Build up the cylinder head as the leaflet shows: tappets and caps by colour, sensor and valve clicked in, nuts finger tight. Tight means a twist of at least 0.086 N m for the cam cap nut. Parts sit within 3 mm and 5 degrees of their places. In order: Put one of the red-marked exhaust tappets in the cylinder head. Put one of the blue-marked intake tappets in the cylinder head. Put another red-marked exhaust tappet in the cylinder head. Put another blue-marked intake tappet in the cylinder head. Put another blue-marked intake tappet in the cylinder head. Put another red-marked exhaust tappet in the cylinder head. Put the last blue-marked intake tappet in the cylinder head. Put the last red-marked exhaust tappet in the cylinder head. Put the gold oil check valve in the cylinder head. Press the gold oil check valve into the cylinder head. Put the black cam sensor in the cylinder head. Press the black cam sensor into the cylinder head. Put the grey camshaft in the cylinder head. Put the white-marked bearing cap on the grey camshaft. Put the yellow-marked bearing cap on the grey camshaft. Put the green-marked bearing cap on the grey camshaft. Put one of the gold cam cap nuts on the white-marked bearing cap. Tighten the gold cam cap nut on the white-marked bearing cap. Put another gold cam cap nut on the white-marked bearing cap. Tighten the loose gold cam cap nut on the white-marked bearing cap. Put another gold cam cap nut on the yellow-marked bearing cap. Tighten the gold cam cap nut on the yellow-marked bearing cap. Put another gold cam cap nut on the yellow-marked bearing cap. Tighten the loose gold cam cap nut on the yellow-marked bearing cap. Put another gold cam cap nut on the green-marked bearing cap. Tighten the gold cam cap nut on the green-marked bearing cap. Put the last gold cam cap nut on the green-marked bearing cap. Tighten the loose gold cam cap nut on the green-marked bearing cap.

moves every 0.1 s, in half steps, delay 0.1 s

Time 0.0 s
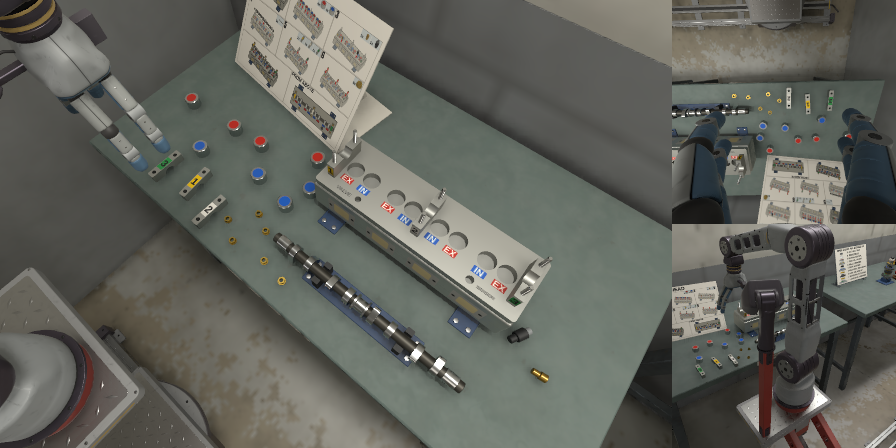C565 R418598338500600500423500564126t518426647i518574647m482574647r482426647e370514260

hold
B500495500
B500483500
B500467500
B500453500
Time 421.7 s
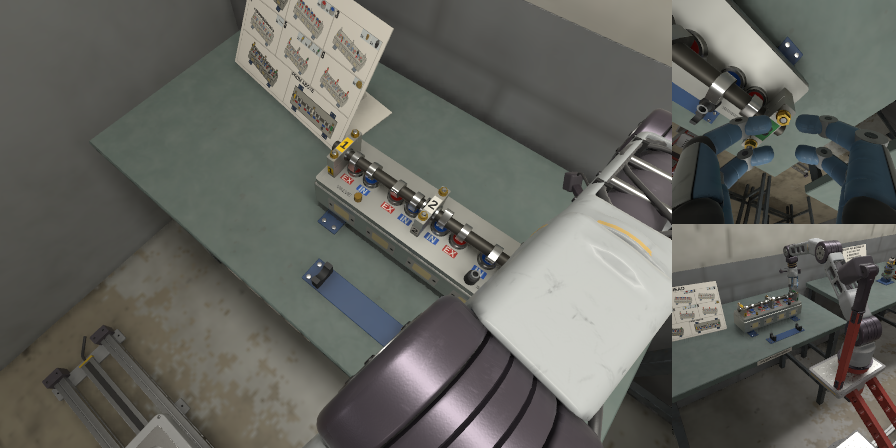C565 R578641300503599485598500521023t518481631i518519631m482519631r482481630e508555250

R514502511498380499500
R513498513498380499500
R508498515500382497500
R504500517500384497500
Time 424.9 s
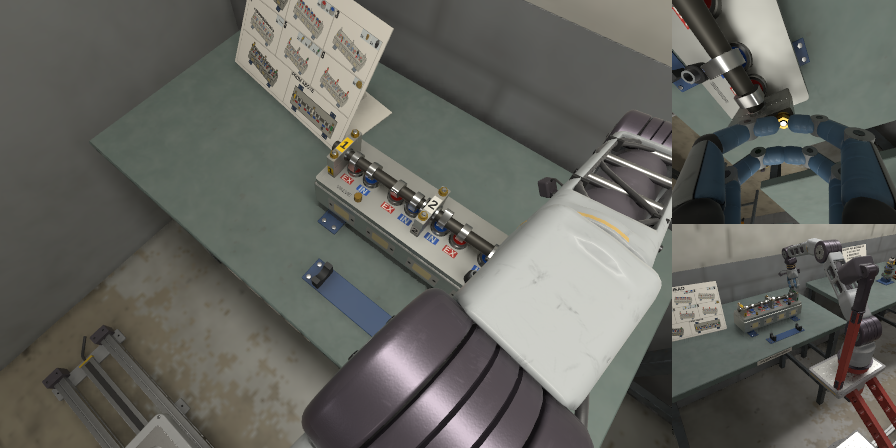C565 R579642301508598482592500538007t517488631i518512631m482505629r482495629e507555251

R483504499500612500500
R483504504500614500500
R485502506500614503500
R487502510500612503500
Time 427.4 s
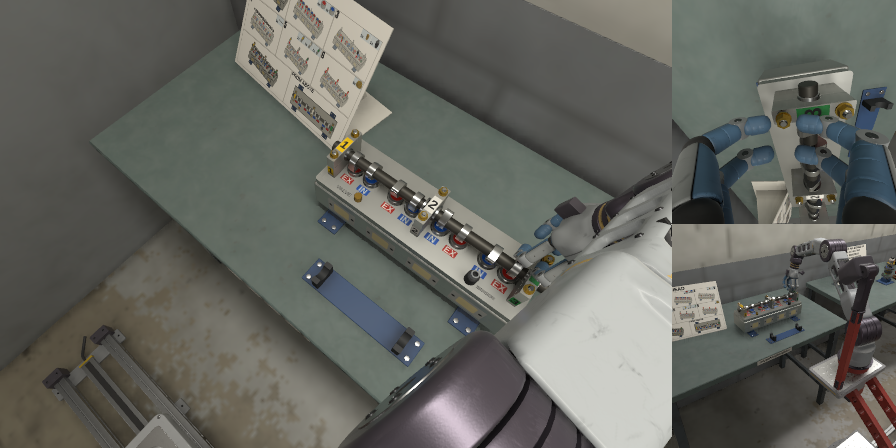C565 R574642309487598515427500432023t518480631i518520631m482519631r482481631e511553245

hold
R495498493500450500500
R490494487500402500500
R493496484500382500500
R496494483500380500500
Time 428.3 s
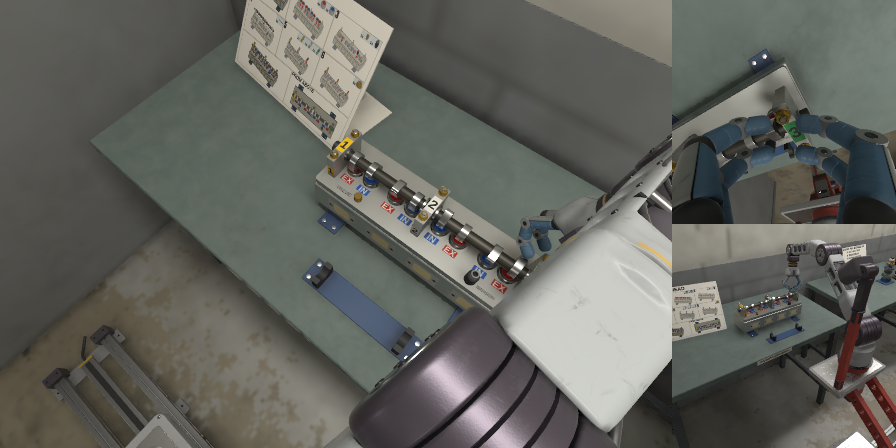C565 R573640302483598491549501413023t518480631i518519631m482520631r482481630e513559250

R512500489500380500500
R516500490500380500500
R518500497498380499500
R517500501498380499500
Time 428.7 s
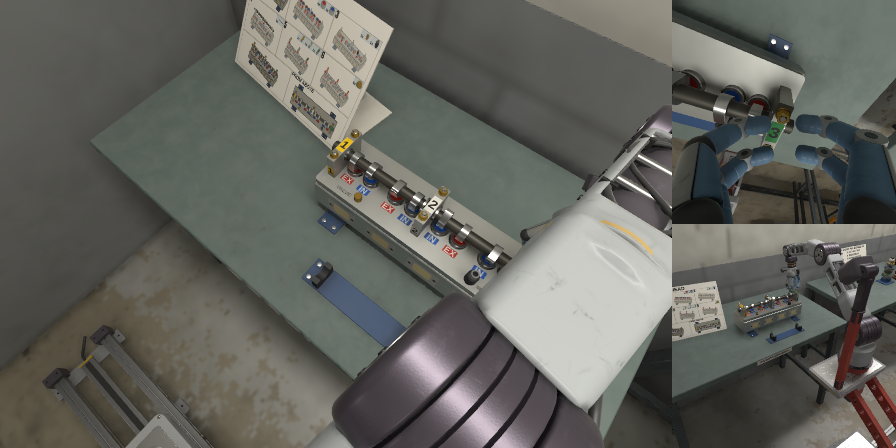C565 R577641300496598481598501482023t518480631i518519631m482520631r482481630e510558252

R517498504500380500500
R516500506500378500500
R512500510500378500500
R511500512500380500500
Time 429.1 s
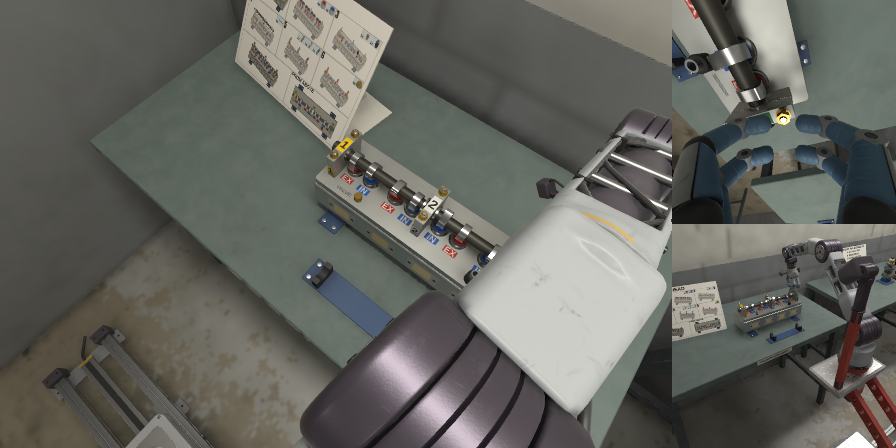C565 R581641301512598485576500564023t518480631i518519631m482520631r482481631e506553251

R510500516500382500500
R507500516501384498500
R502500517501388498500
R499502514500390500500t500501500i500499500m500499500r500501500
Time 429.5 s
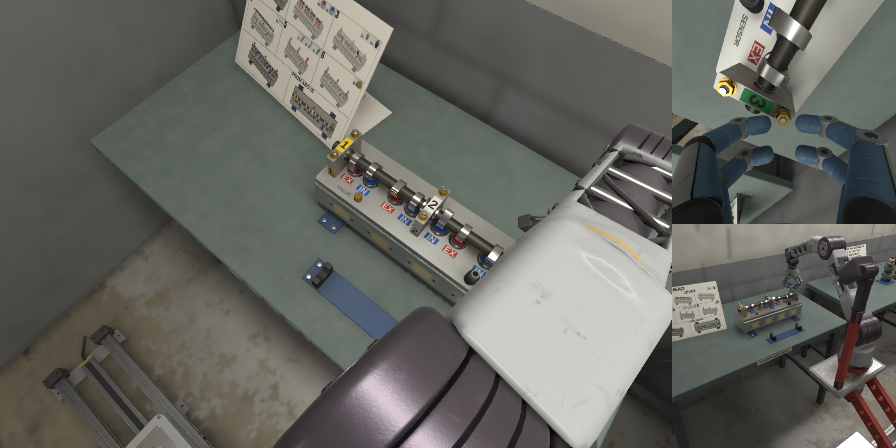C565 R582641305520598500501500600023t518480631i518519631m482520631r482481631e504548247

R496506515500392500500t500504500i500496500m500496500r500504500
R491504514500394500500t500505500i500495500m500495500r500505500
R488504511500394500500t500504500i500495500m500495500r500505500
R488504508500394500500t500503500i500495500m500495500r500505500
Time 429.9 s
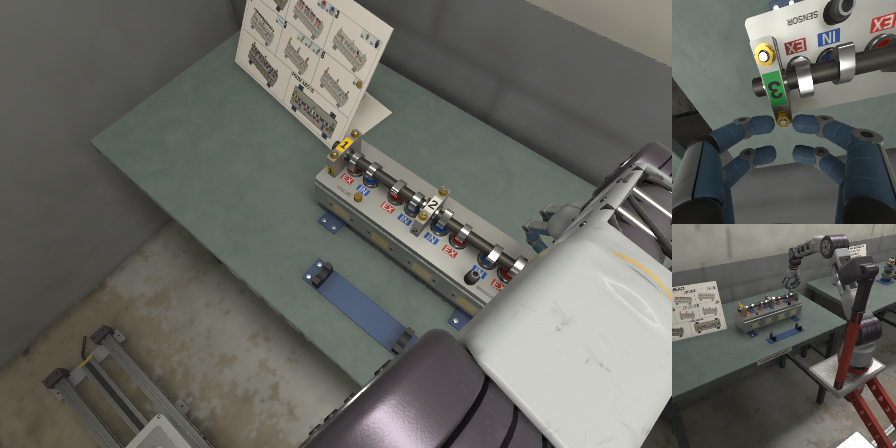C565 R581642308514598513431500572015t518485631i518516631m482516631r482484631e504547244

R489506507500404500500t500503500i500495500m500495500r500505500
R492504506500442500500t500503500i500495500m500495500r500505500
R497502503500478500500t500499500i500500499m500495500r500505500
R500502500i500500499m500495500r500505500
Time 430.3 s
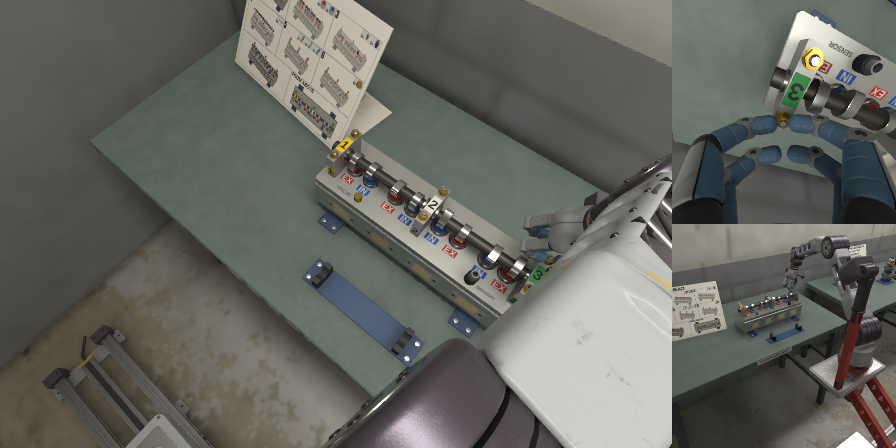C565 R579642310505598519403500525009t518487631i518512631m482510631r482490631e506548244

Rm500495500r500505500
Rt500505498i500493497m500495497r500505497
R503500500500510500500t500506497i500492497m500495496r500505496
R505500497500548500500t500507497i500491496m500494495r500506495
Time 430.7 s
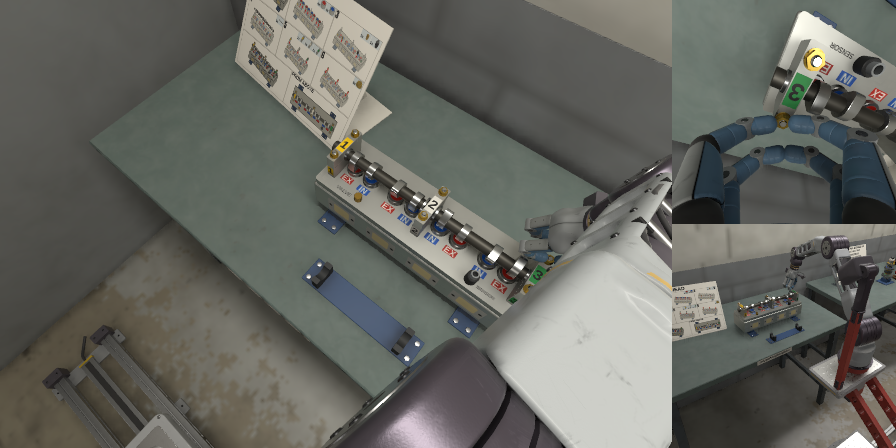C565 R579642310505598519403500525009t518486631i518512630m482506630r482494630e506548244

R511500493500584500500i500490496m500493496r500507496
R510500490500602500500t500507496m500493496r500507496
R510502488500604500500i500489494m500492495r500508495
R509502486500606500500
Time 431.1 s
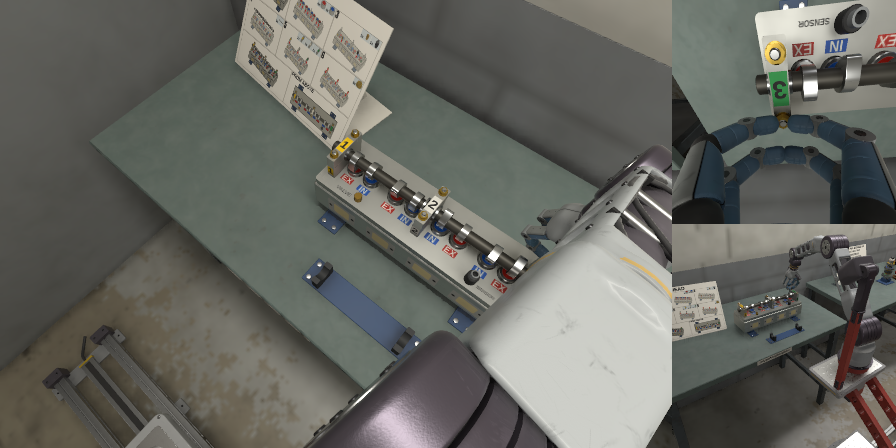C565 R581642308515598513434500575007t518488630i518511631m482506630r482494629e505547244

R507502485500608500500t500507496i500487493m500490494r500509494
R503502484500610500500
R500502482500612500500t500508495i500485491m500489493r500511493
R497502482500616500500
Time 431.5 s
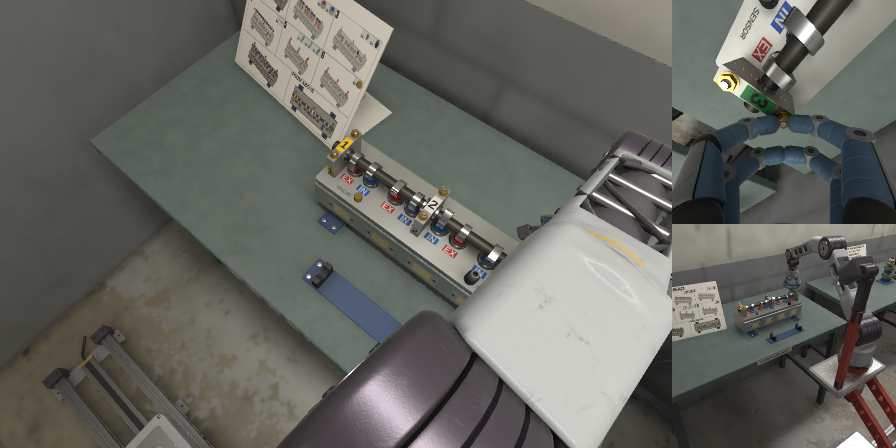C565 R582642305519598499507500600007t518488630i518512631m482506629r482494629e504548247

R493502484500618500500t500509495i500484490m500488492r500512492
R489502485498620499500
R486502489498620499500t500510494i500482489m500486491r500514491
R484502492500620500500
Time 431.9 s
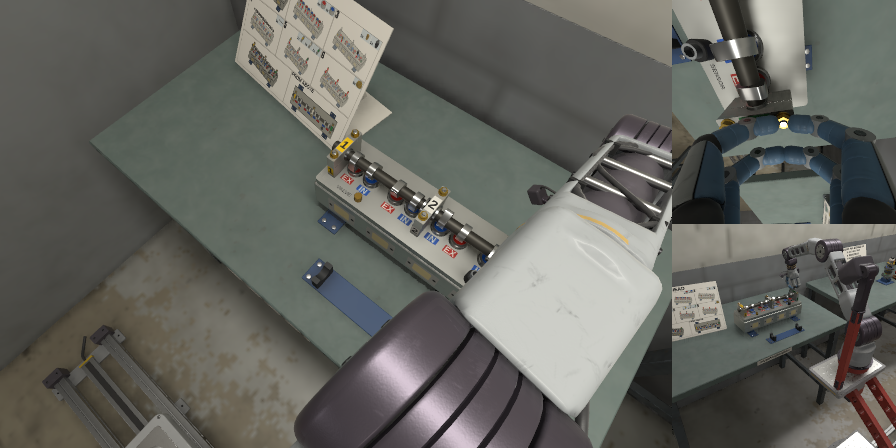C565 R580642301512598484580500559007t518488630i518512631m482506629r482494629e506553250

R484502494502620501500t500511494i500481488m500485490r500515490
R483502499499622502500t500511493i500480486m500484489r500516489
R483502502499622502500
R482502506500620500500t500512492i500479485m500483488r500517488
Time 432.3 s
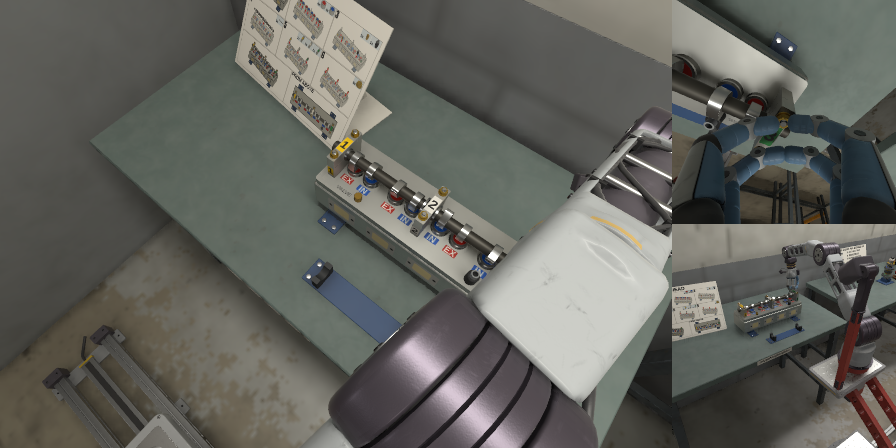C565 R576642300495598480597500476007t518488630i518512631m482505629r482495629e510558252

R485502508500620500500
R487502513502620501500t501513492i500477484m500482488r500518488
R490502515502622501500t501514491i500477483m500481487r500518487
R494502516502622501500
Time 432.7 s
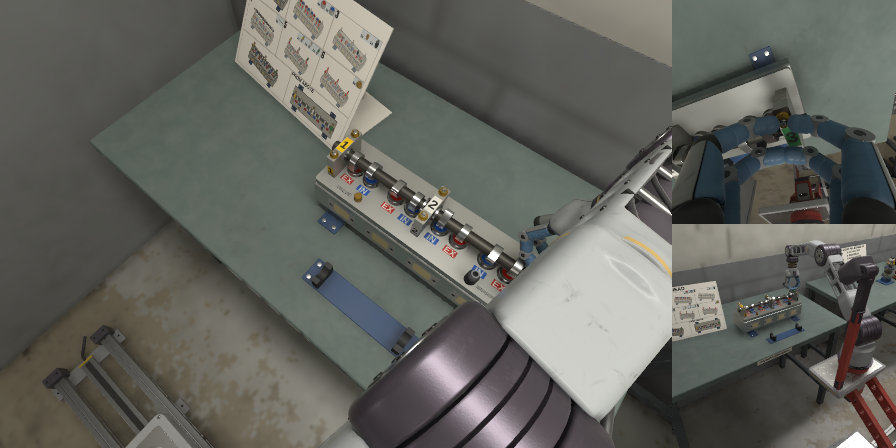C565 R573642303482598492544500410007t519488630i518512631m482505629r482495629e513560251

R499502517500622500500i500475482m500480485r500520486
R503502518500620500500t499515490i500475481m500480484r500520485
R507502516502620501500
R507502514502606501500t500511494i500482488m500485490r500515490
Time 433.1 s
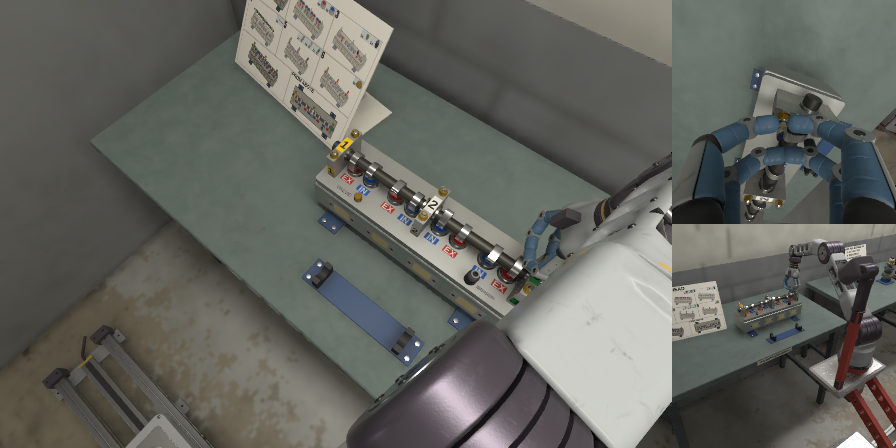C565 R573642307482598508459500409007t518488630i518512631m482505629r482495629e512557247

R505502507500564500500t500503499i500495498m500496498r500504498
R500502503500522500500t500499500i500500501m500500501r500500501
Rt500499500i500501500m500501500r500499500
Rt501499500
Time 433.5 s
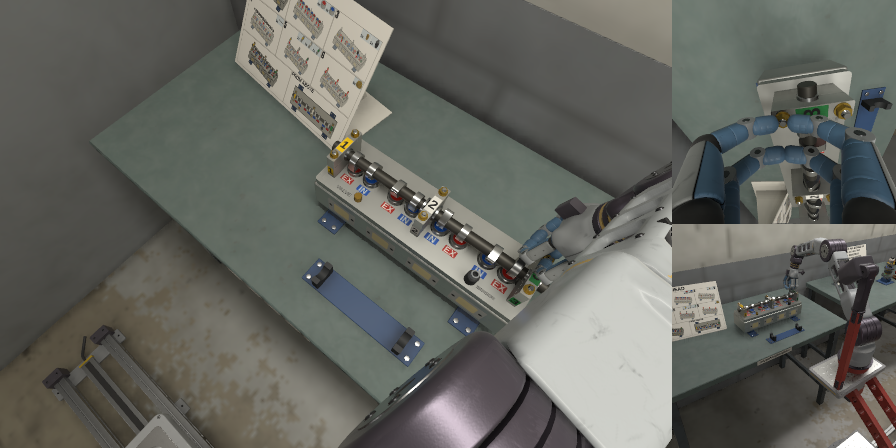C565 R574642308487598514427500432009t518487631i518512631m482507630r482494630e511553245

R500502500t501499500i500502500m500500499r500500499
Rt500496499i500504499m500503499r500497499
Rt500492500i500508500m500510500r500490500
Rt500492500i500507500m500511501r500489501
Rt500497500i500503500m500509501r500491501
